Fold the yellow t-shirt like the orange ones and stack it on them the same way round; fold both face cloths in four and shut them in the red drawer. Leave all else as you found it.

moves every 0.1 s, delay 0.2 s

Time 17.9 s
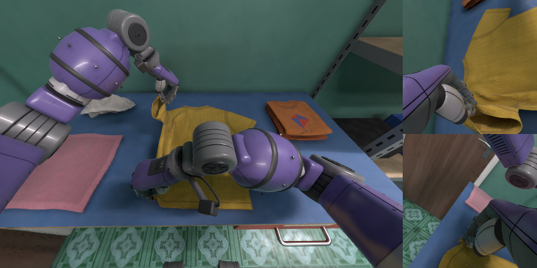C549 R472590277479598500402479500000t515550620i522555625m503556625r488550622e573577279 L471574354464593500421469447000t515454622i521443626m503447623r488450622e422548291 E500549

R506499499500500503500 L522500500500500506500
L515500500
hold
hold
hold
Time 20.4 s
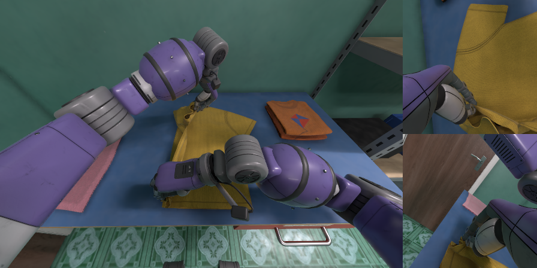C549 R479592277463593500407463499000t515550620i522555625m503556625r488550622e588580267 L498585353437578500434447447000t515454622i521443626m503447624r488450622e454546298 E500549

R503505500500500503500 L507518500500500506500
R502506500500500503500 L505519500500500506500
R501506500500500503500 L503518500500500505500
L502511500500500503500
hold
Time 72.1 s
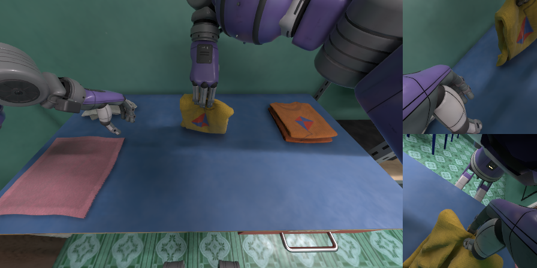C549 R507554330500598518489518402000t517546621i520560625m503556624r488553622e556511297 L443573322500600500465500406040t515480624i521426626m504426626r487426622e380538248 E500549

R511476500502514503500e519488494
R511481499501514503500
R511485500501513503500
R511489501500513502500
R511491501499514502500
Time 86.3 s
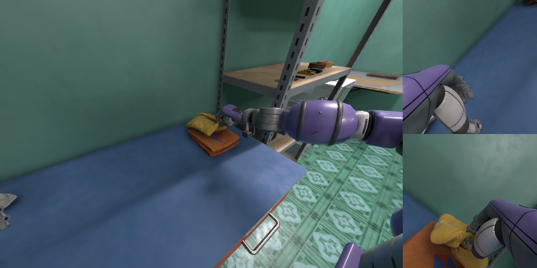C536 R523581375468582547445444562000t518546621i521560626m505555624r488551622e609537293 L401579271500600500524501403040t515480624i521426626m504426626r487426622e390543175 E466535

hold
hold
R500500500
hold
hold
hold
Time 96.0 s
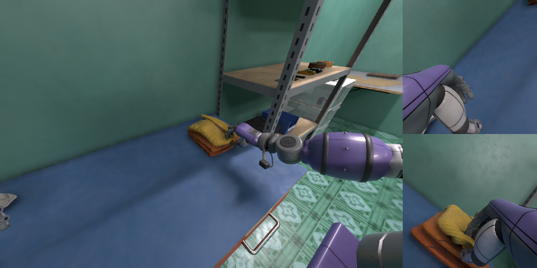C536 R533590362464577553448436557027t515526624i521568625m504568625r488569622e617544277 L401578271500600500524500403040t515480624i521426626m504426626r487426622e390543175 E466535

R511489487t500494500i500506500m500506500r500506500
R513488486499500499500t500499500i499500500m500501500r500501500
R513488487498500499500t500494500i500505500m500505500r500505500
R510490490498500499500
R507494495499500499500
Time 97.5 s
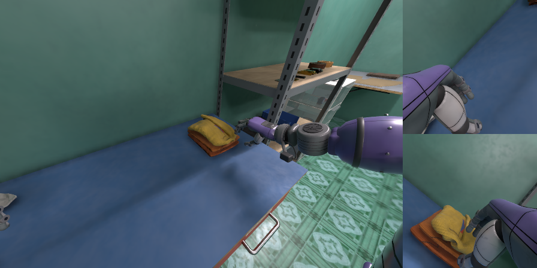C536 R543582358470585543442448563042t515518624i521575626m504575625r488576622e619527272 L401578271500600500524501403040t515480624i521426626m504426626r487426622e390543175 E466535

R503496514493498494500r500499500
R502496514493499494500
R502496514493499494500i500499500m500499500
R502497513493498494500
R501498510494498495500
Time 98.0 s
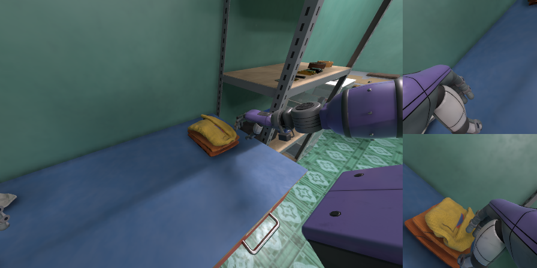C536 R544580365479593530435464567040t515519624i521575626m504575625r488575622e611509283 L401578271500600500524500403040t515480624i521426626m504426626r487426622e390543175 E466535

R501498508496499496500
R501498506498500498500
R500499503499500499500
hold
hold
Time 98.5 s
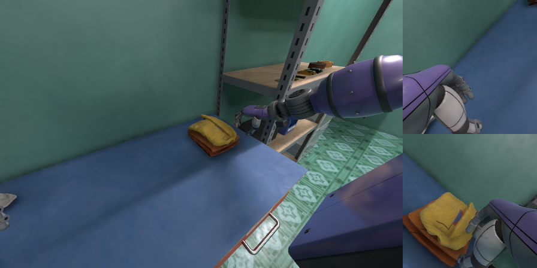C536 R545580368484596524433471568040t515519624i521574626m504574625r488575622e604501288 L401578271500600500524501403040t515480624i521426626m504426626r487426622e390543175 E466535

hold
R499500499
R497500499 B500499499
R494500498500499500500 B500497497
R492501498 B500495495
R489501497500499500500 B501494494
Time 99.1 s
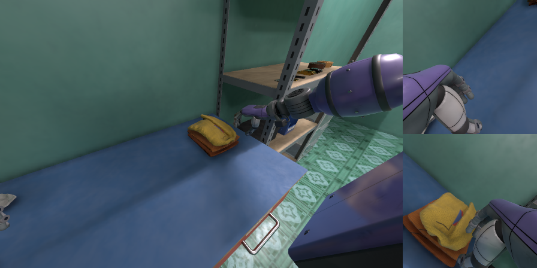C536 R544579367483596524432471568040t515519624i521574626m504574625r488575622e603501288 L401578271500600500524501403040t515480624i521426626m504426626r487426622e390543175 E466535

R486500496500498500500 B501492493
R483500495500498500500 B501491492
R482500495500498500500 B501490491
R479500493500498500500 B501489489
R477500493500498500500 B501487488
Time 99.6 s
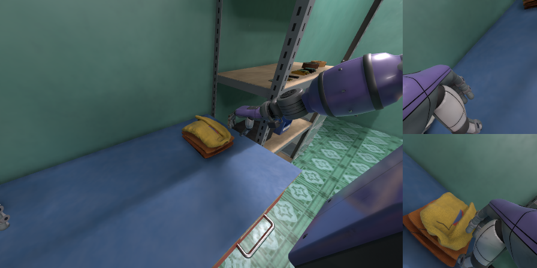C536 R536580365483596524430471565040t515519624i521574626m504574625r488575622e601500291 L401578271500600500524500403040t515480624i521426626m504426626r487426622e390543175 E466535

R475500492500497501500 B502486487
R475500492500497501500 B502486487
R472500491500497500500 B502485486
R471500489500497500500 B502484486
R471500489500497500500 B502484485
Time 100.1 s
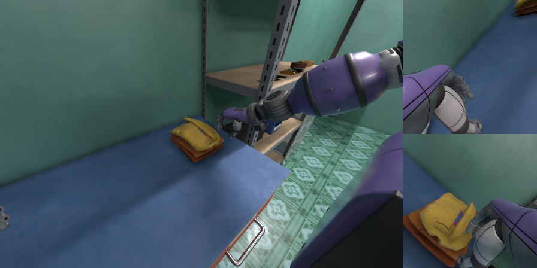C536 R522580361482596523427471562040t515519624i521574626m504574625r488575622e596499296 L401578271500600500524500403040t515480624i521426626m504426626r487426622e390543175 E466535

R471500489500497500500 B502484485
R470500488500497500500 B501483484
R469500487500496501500 B502482484
R472500488500496501500 B502483484
R472500488500497500500e481495511 B502484485
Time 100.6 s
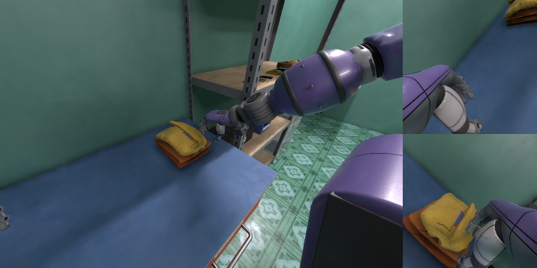C536 R506580355480596522424471558040t515519624i521574626m504574625r488575622e588497302 L401578271500600500524500403040t515480624i521426626m504426626r487426622e390543175 E466535

R471500487500497500500e479494511 B502484485
R472500486500497500500 B502484486
R475500488500497500500 B501485486
R476500488500497500500 B501486487
R478499488500497501500 B501487487
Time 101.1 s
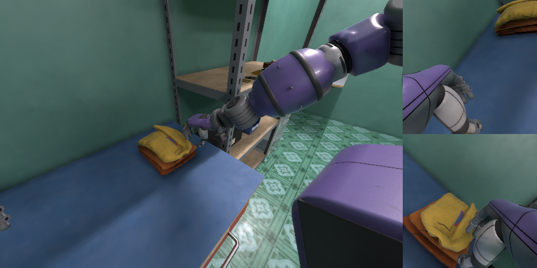C536 R490580347480596521420471553040t515519624i521574626m504574625r488575622e576495307 L401579271500600500524500403040t515480624i521426626m504426626r487426622e389543173 E466535

R480500489 L500500500 B502488489
R482500491500498500500 B502489490
R484501492500498500500 B501490491
R486500492500498500500 B501492492
R488500493 B501493493
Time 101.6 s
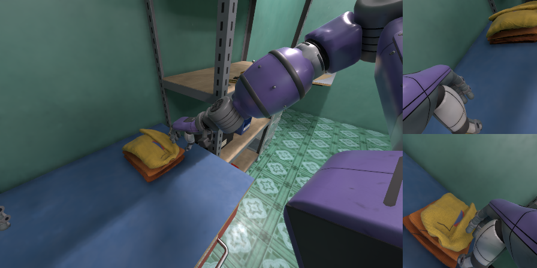C536 R481580343478596520419471550040t515519624i521574626m504574625r488575622e569495310 L401579271500600500524500403040t515480624i521426626m504426626r487426622e390543175 E466535

R490499495500499500500 B501495495
R494500497500499500500 B500496496
R497500497
hold
R499500500
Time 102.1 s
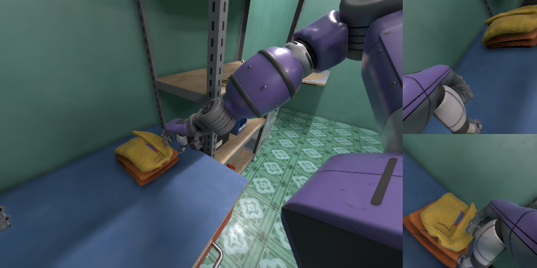C536 R477580340478596520418471549040t515519624i521574626m504574625r488575622e565494312 L401579271500600500524500403040t515480624i521426626m504426626r487426622e390543175 E466535

hold
hold
hold
E503501
E521506
E548514
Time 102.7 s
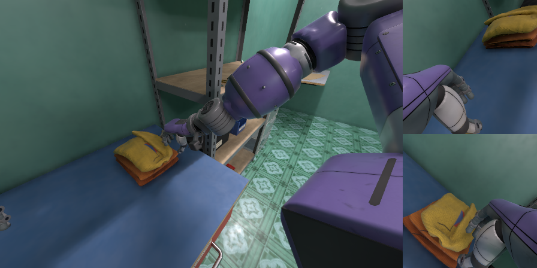C536 R477580340478596520418471549040t515519624i521574626m504574625r488575622e566494312 L401579271500600500524501403040t515480624i521426626m504426626r487426622e390543175 E466536

E572521
E575522
E556516
hold
hold
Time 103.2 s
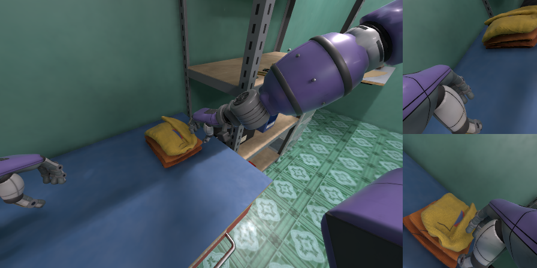C541 R512578343485596525436471571040t515519624i521574626m504574625r488575622e588492289 L419577300500600501494500400040t515480624i521426626m504426626r487426622e379541211 E483541

hold
hold
hold
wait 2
Re506507500
Re514516500
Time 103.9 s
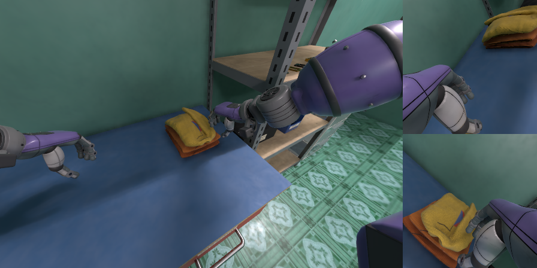C542 R517578342486596526439471574040t515519624i521574626m504574625r488575622e590492285 L422577303500600501490501401040t515480624i521426626m504426626r487426622e379540217 E486541

Re519523500
R500500500e520526500
Re519528500
Re517530500
Re516530499
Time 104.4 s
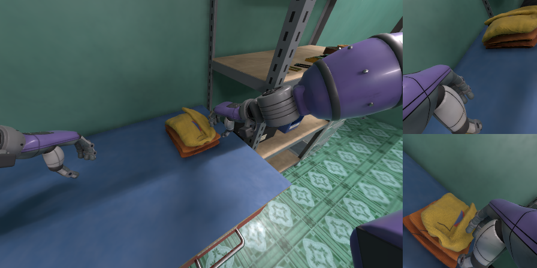C542 R517578342486596526439471574040t515519624i521574626m504574625r488575622e599503285 L422576303500600501490501401040t515480624i521426626m504426626r487426622e379540217 E486541

R500500500e514530499
Re512530499
Re511528498
Re509527498
Re507526499
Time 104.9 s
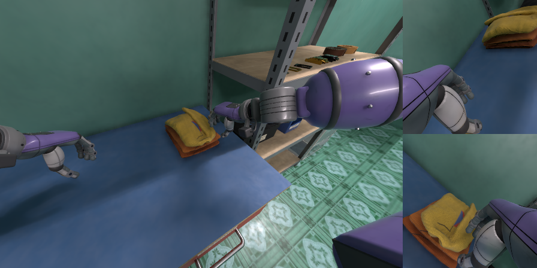C542 R517578342486596526439471574040t515519624i521574626m504574625r488575622e606519285 L422577303500600501490501401040t515480624i521426626m504426626r487426622e379541217 E486541

Re505525498 Le500500500
Re504524498
Re503524498
Re502524498
Re502520498
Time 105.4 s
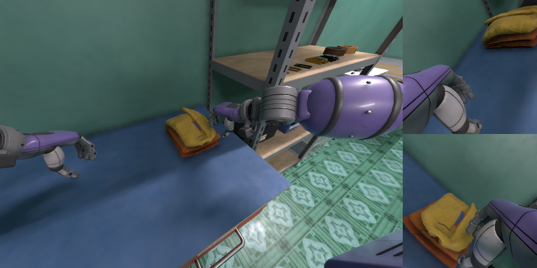C542 R517578342486596526439472574040t515519624i521574626m504574625r488575622e608532284 L422577303500600501490501401040t515480624i521426626m504426626r487426622e379541217 E486541

Re500514499
hold
hold
R500500500
hold
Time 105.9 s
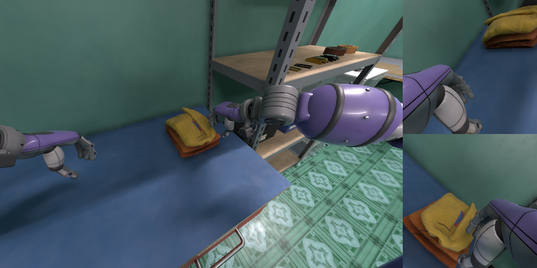C542 R517578342486596526439471574040t515519624i521574626m504574625r488575622e608538284 L422576303500600501490501401040t515480624i521426626m504426626r487426622e379541217 E486541

hold
L504500502
R499500501500499500500 L509500505
R499500503499498499500 L516500508501499501500
R498500504499498499500e497492504 L522501511r500499500
R498500504499497499500 L528501514502498501500
R498500504499497498500 L533501516
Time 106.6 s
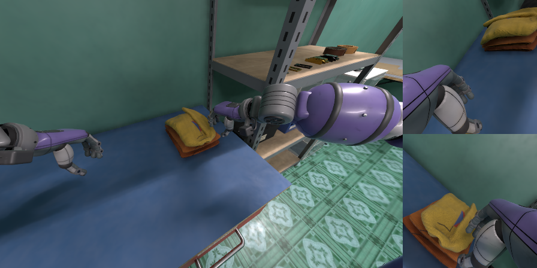C542 R516578343487596525437473573040t515519624i521574626m504574625r488575622e608537284 L429577307499600502491501400040t515481624i521426626m504426626r487425622e380543223 E486541

R498501504498497498500 L535501517502499501500
R498500504498497498500e496492505 L535501518502498501500e515506538
R497500504498496499500e496490504 L534501518502498501500e517505537
R497500504498496499500e496493504 L533501517502498501500t500501500i500499500m500499500
R498501504498497498500e495494505 L534501517502499500500
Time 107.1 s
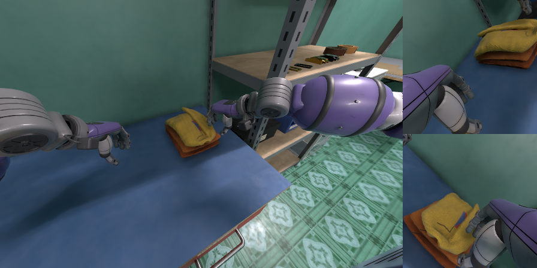C542 R515578345488597521432477570040t515519624i521574626m504574625r488575622e606533287 L446577316497600505494504400040t515481624i521426626m504426626r487425622e388548243 E486541

R498500504499497498500e496493504 L534501517502499500500
R498500505499497498500e496493504 L535502517502498501500
R497500505499497499500i500501500m500501500e494493505 L534500517502498501500
R498501504498497498500e496493504 L535502517502499501500
R498500504498496498500e494493505 L534501517502499501500
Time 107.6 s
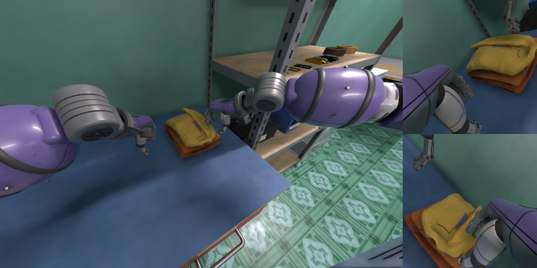C542 R514579348490598517427481566040t515519624i521575626m504575625r488575622e603530289 L466578326496600508497508400041t515481624i521425626m504425626r487425622e401551261 E486541

R498500504498496498500e494496505 L534501516502498501500
R497500504499497499500e495496504 L534500517503498501500
R498500504499497499500e495497504 L532501515
R498500504499497499500t500499500r500501500 L528501514502499500500
R499501503498498499500 L521502511
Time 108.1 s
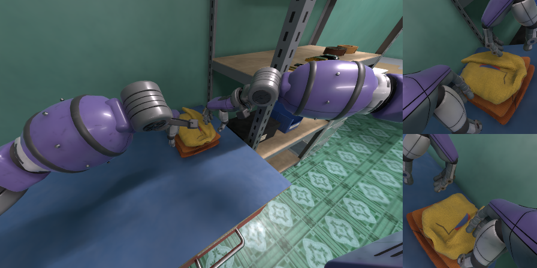C542 R513578350492599514422485561041t515519624i521575626m504575625r488575622e600527292 L483578334494599511499511401041t515481624i521425626m504425626r487425622e417551274 E486541

R499500502499499499500 L515500508501499500500
L508500504
hold
hold
hold
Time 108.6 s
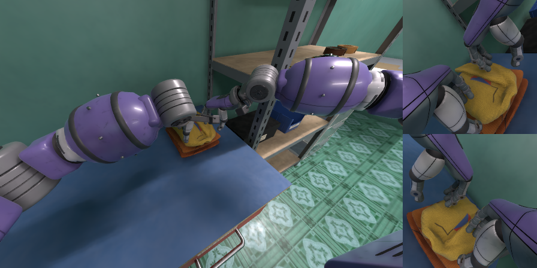C542 R512578350493599512421487560042t515518624i521575626m504575625r488576622e599527292 L489578337493599512501512401041t515481624i521425626m504425626r487425622e424551278 E486541

hold
R501503502501500500500r500499500 L500503500502500501500
R502506504502500501500t500501500i500499500m500499500 L500506500503500502500t500499500i500501500m500501500r500501500
R503509506504500502500 L500509501504500502500
R503510507505500503500r500498500 L500511502504500502500
R502511506505500503500t500505499i500497499m500498499e501502499 L500512501505500503500t500499500i500501500m500501500
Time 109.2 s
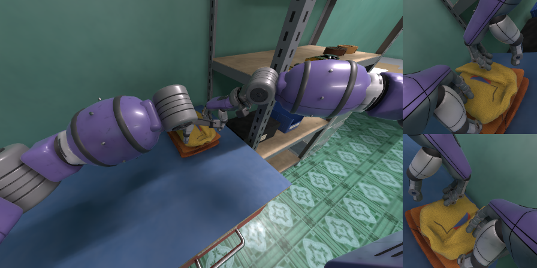C542 R513581352491598517421483559040t515519624i521575626m504574625r488575622e600528292 L489581338491598517500517401040t515481624i521426626m504426626r487425622e424552277 E486541

R501512504504500502500t500501500i500499500m500499500r500499500e501501499 L500512501504500502500
R499512502e499501501 L500512502503500501500
R499513501501500501500e499501501 L499513502
R498511502 L499510502
R499509501 L500507501
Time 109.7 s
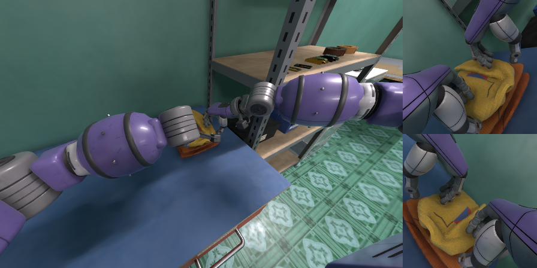C542 R513587354488597521422478558038t515520624i521573625m504573625r488574622e600529292 L488587339488597522500522402038t515480624i521427626m504427626r487426622e424556276 E486541

R499508500 L500508500
R500507500 L500508500
R500507500 L500507500
R500506500 L500505500
hold
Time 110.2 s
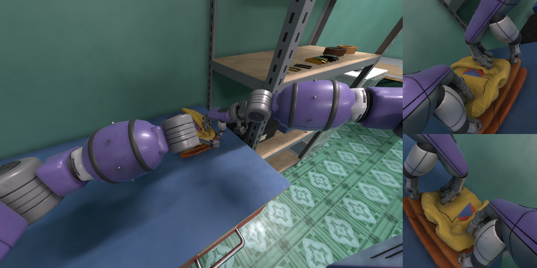C542 R513592355488597521422477558038t515520624i521573625m504573625r488574622e599531293 L488592339488597522500522402038t515480624i521426626m504427626r487426622e424558275 E486541

L500501500
hold
hold
hold
hold
Ri499499500 Li499501500
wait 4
Ri501500500 Li501500500
hold
hold
Li500501499
hold
Ri500501500
hold
hold
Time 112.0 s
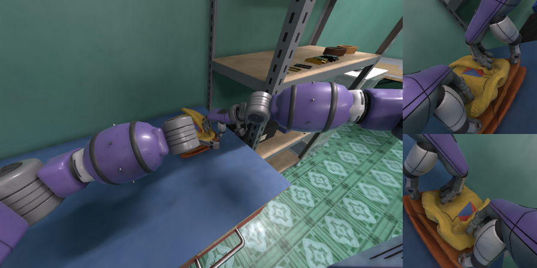C542 R513592354488597521422477558038t515520624i521573625m504573625r488574622e599531293 L488592339488597522500522402038t515480624i521427626m504427626r487426622e424559275 E486541

Li500500501
Ri500500499
hold
hold
hold
Ri500500501
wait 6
Ri500499500 Li500500499
hold
hold
hold
Rt500501500i500499500m500499500r500499500 Lt500499500i500499501m500501500r500501500
R499501500t500503500i500498500r500495500 L500501501t500498500r500504500
R499502501t501509498i500495499m500498499r500494500 Lt500492499i500503500m500503499r500506500
R499502501t500502500i500499500m500499500r500497500 L500501501t500497500i500504500m500503500r500502500
Rt501508498i500495499m500497499r500496500 L500500502t500492498i500506499m500503499r500504500
R499500501t501517496i499489498m500494499 Lt500500501i500502500m500502500r500501500
